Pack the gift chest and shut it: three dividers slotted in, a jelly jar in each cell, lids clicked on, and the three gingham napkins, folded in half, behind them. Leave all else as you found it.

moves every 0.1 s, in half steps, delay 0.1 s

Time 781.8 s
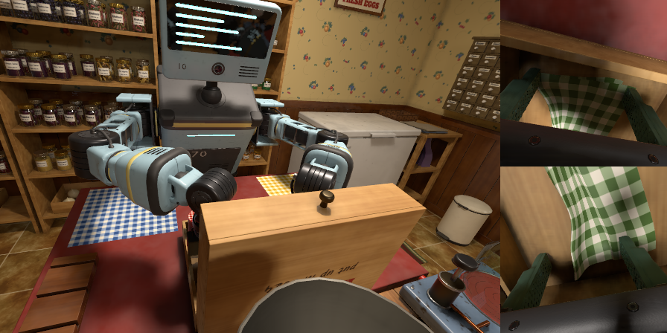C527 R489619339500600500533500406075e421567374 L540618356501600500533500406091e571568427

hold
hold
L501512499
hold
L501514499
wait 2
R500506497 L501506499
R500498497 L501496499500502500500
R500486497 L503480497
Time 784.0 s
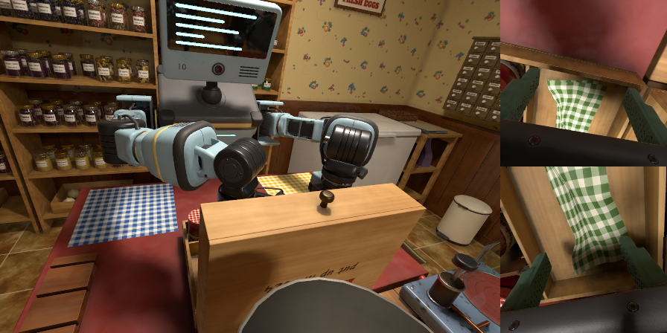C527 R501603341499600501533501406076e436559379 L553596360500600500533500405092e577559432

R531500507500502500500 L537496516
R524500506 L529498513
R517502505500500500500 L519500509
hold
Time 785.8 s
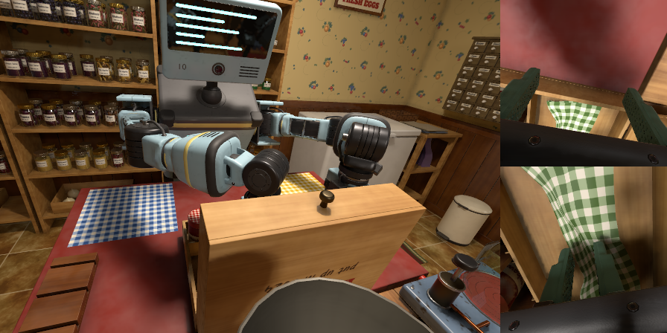C527 R513610346500600501532501405023e446563383 L562595365500600500533500406092e583559437

R501526501
R500524500
R500522500
R501516499
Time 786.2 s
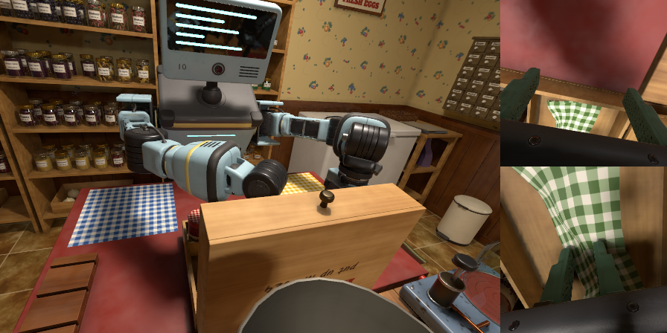C527 R513616346500600501532501405023e446566382 L562595365500600500533500406092e583559437

R501512499
R500506500
hold
hold
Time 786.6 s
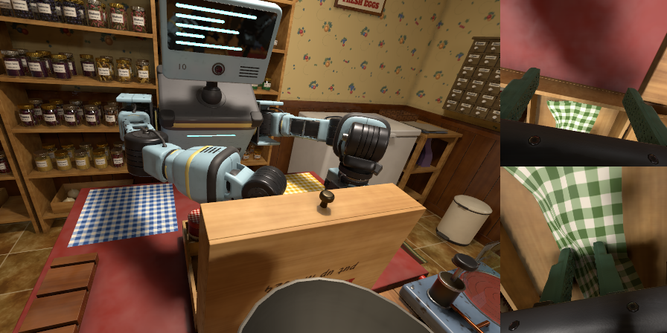C527 R513618346500600501533501405023e446567382 L562595365500600500533500406092e583559437

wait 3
R500502500
R500508500
R500512500
R500512500
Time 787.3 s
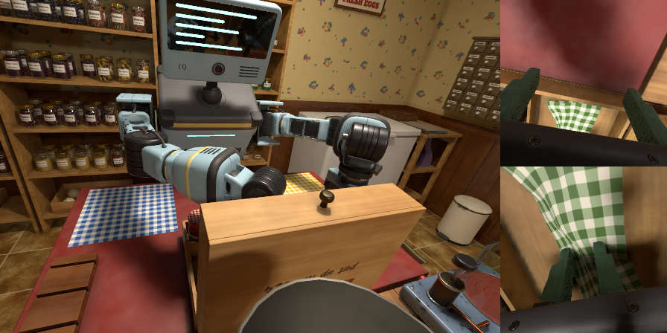C527 R513618346500600501533501405023e446567382 L562595365500600500533500406092e583559437

R500514500
hold
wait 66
R500514500501500501520
hold
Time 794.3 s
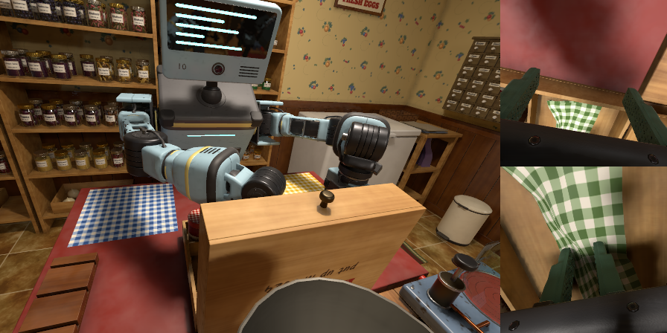C527 R513618346500600500532500405030e446567382 L562595365500600500533500406092e583559437

hold
hold
hold
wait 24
R499512499500500500521
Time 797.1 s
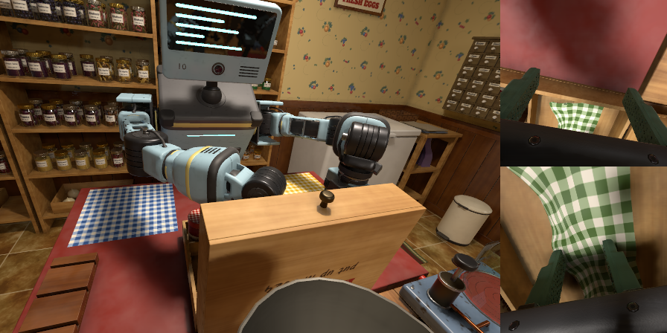C527 R513618346500600500532500405042e446567382 L562595365500600500533500406092e583559437

hold
R500514500
hold
hold
